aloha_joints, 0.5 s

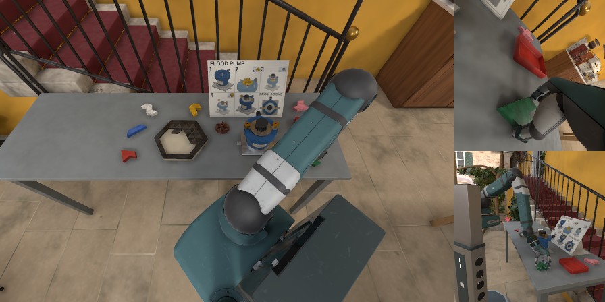R joints 88 55 114 -27 -18, 78 -522 18, -19 -5 -98, 28 -96 0, 40, tips 15 8 124, 15 83 125, 6 44 67. Torso joints 715. Base. Head -41 57. Camera -8 127 853, 40 -36 -84, -66 -75 0
[1.543, 0.952, 1.986, -0.465, -0.323, 0.42, 0.015, 0.008, 0.124, 0.015, 0.083, 0.125, 0.006, 0.044, 0.067, 0.715, 0.000, 0.000, 0.000, -0.724, 1.001]

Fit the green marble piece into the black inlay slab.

[1.523, 0.961, 2.015, -0.554, -0.549, 0.26, 0.016, 0.021, 0.124, 0.016, 0.070, 0.124, 0.006, 0.044, 0.063, 0.715, 0.000, 0.000, 0.000, -0.721, 1.001]
